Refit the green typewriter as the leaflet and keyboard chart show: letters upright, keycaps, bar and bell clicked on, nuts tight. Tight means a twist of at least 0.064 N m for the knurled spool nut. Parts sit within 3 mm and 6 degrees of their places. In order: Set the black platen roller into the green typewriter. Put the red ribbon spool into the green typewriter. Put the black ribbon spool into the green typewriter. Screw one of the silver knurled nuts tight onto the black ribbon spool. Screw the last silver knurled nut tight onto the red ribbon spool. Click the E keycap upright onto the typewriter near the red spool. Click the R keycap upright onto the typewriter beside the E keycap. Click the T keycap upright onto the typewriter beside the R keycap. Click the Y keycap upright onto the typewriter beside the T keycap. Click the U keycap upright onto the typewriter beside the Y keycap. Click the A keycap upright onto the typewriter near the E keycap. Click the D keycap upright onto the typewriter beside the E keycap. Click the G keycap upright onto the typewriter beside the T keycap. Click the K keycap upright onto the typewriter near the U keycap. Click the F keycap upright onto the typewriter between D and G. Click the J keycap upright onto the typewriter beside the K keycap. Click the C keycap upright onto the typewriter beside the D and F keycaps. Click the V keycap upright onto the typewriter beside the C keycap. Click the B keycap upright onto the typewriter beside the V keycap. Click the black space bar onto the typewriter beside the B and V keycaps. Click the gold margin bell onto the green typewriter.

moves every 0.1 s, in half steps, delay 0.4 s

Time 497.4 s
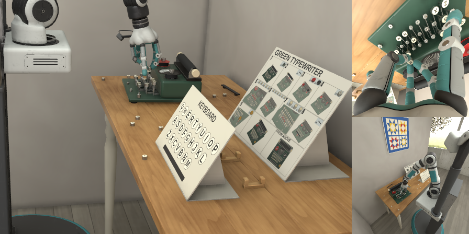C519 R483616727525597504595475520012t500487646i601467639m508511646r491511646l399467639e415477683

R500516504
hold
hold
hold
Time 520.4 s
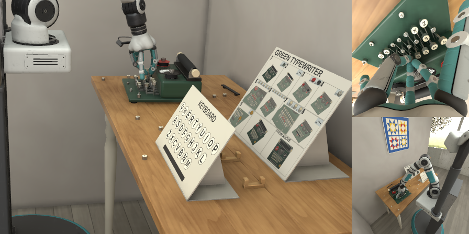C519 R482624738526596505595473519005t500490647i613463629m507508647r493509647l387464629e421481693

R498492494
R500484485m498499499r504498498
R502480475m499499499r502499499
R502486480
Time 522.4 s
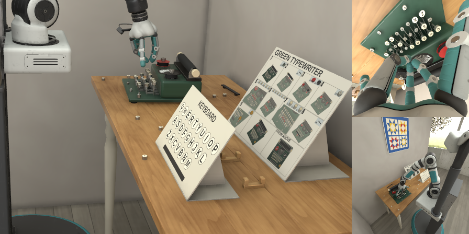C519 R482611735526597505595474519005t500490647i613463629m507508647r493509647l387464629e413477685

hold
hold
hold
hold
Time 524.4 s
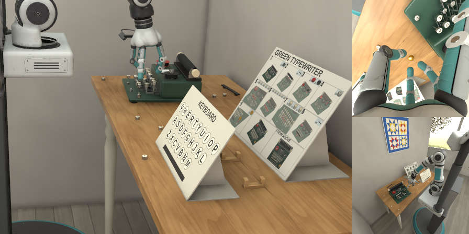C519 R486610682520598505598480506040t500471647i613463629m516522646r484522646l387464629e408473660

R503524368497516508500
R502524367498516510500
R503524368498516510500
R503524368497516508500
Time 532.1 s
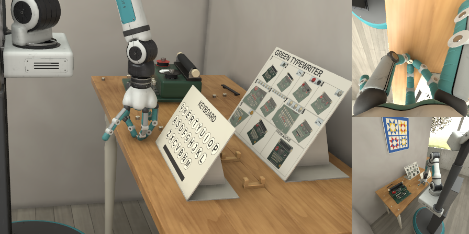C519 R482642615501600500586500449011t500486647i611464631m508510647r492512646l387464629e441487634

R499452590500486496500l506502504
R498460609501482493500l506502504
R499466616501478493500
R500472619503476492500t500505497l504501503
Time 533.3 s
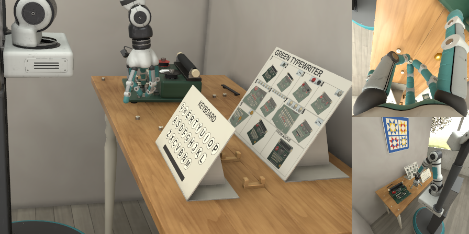C519 R482623669512599501597489480011t500486646i601467639m507510647r492511647l402468641e421476658

R501482621499476492500
R501486621501476491500
R500494619501478491500
R502504608500484494500
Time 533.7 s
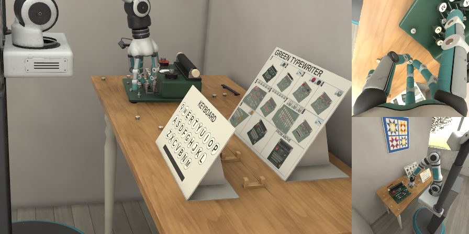C519 R483619695518598503598482498011t500486646i601467639m507510647r492511647l403468641e417475665

R501514591500488496500
R501526558501494497500
R499532529
R499522509
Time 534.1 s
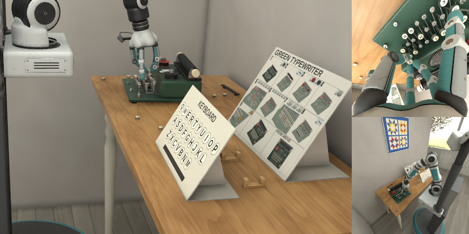C519 R483617721524597504596476515011t500486646i601467639m507510647r492511647l403468641e419477674

hold
hold
R498498496m498495498r503497499
hold
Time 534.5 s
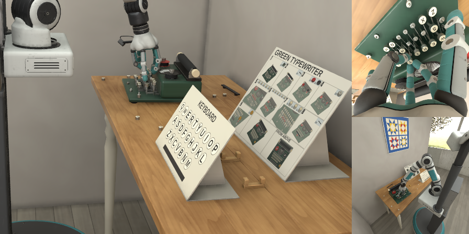C519 R483623733525597504595474518011t500486646i601467639m507510647r492511647l403468641e424482684

hold
R498498496
R500498494t500503499i501500499m498497498r502497498l499500499
Rl498499498
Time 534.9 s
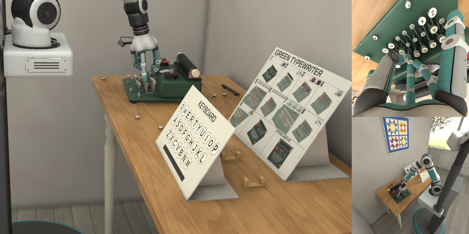C519 R483623733525597505595474518011t500486646i601467639m508510647r492511647l403468641e424482684

Rl497499498
Rt500504498i499500500
hold
R499500498500498500500
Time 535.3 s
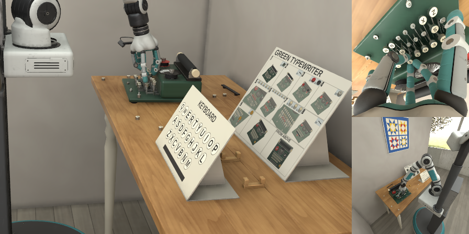C519 R484623732525597505595474518011t500486647i601467639m508510647r492511647l402468641e424482684

R500504500500496500500
R501506502499496498500
R500506500
R499506498500498500500
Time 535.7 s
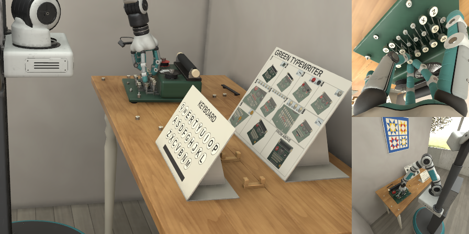C519 R484623732525597505595474518011t500486647i600467639m508510647r492511647l399467639e424482684

R499506498
R500506500t500505498m497497498r501499499
Rt500505497r502499499
Rt500506497i499501501r502500499l501501501
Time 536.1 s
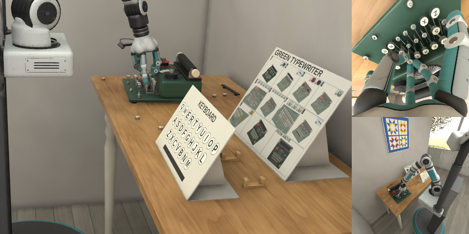C519 R484625733526596505594474521011t500486647i600467639m508509647r492511647l399467639e425483685

R501502497i498501502l502501501
Rl502501502
Rt500503499i499500500m499498499r501500500l501500500
R501502497501502502500t500500499i501499499m499500500r500500501l499499499
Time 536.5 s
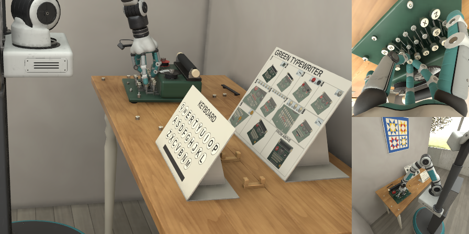C519 R484625733526596505594474521010t500485647i600467639m508510647r492509646l399467639e426483686

Rt500499500m500501500r499501500
R501502497500500500500m501501500
R501502497498498501500t500499500m501502500r499502500
R501502497498496501500t500498500r498503500
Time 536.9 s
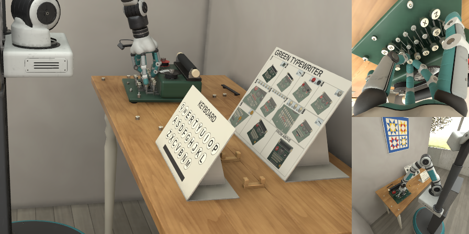C519 R484625733526596505594474521010t500485647i598468640m508509647r492509646l401468640e426483686

Rt500495500m503505501r497506501
Rt500495500m504506501r496507501
Rt500494500m504507501r496508502
R501502497t500494502m504507502
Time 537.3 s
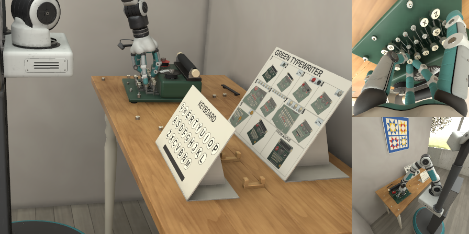C519 R484625733526597505594474521011t500484647i600467639m508509646r491509645l400467639e426483686

Rt500494502m504507503r496508504
R502496499t500498502i513496490m501504502r498506504l487496490
R499478498t500502502m498500502r500502503
R498464494t500504501r502500502
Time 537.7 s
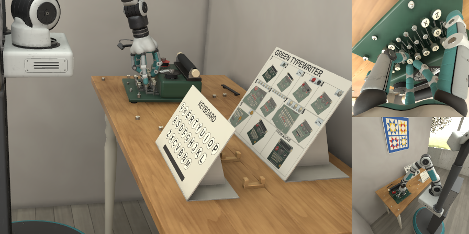C519 R483626733526597505594474522015t500482645i600467639m509511645r490510644l400467639e426483686

R495476483503504501500t500506499m497496500r503497500
R494496476503506501500t500506500i501500499m497495500r504496500
R497504482t500506500r503496500
R500500494500502500500t500501499m499498499r501499499
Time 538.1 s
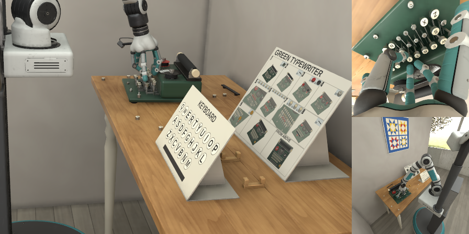C519 R483623733526597505594474522019t500481647i611464631m510513647r489514647l390464631e425482685

Rt500505497i498501502m496495497r503495497l503501503
Rt500501500i500500499m499499500r502498500l499500500
R500500500500502500500t500501501m499500500r502499500
R497504508500510500500i501499499
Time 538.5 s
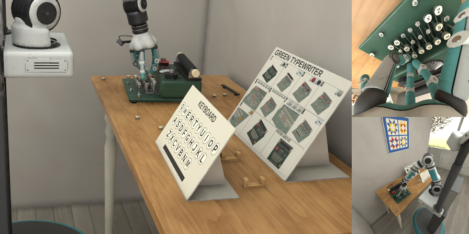C519 R483621729525597505595474519008t500488647i613463629m507509647r493510647l388463629e423480681

R495508515500516500500r501500500
R495510515500512500500
R498508505
R500504500
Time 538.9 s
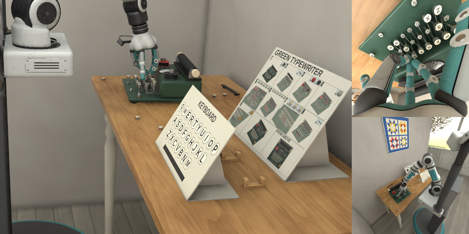C519 R483622730525597505595474517005t500490646i612464629m507507647r493508647l388464630e423481682

R499502498502496499500
R498502496500478500500
R500502494500466500500m499501500r502500499
R500502494500476500500
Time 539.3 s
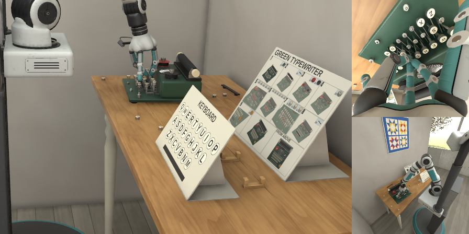C519 R482624733525597503596474510005t500490647i613463629m507508647r493508647l388464630e424482685

R498500496500490500500m498501500r503500499
R498498496
R500494494500502500500
R501486487500512500500r502500500
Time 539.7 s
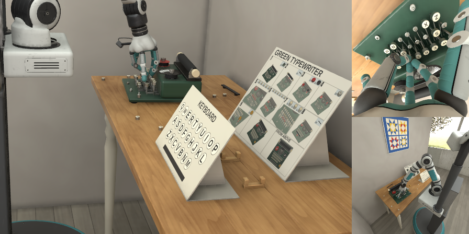C519 R482624732525597507593474525005t500490647i613463629m507508647r493508647l388464630e424482684

R502482480500518500500m499500500r501499500
hold
R500496494
hold
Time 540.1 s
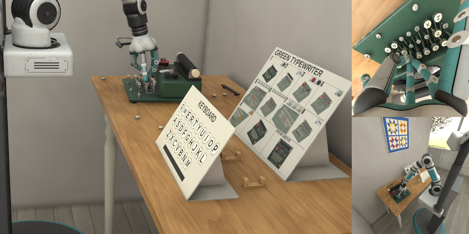C519 R482623732525597507593474525005t500490647i613463629m507508647r493509647l388464630e424481683

hold
R497502508500506500500
R496508517502510499500
R495510515502508499500
R496508506
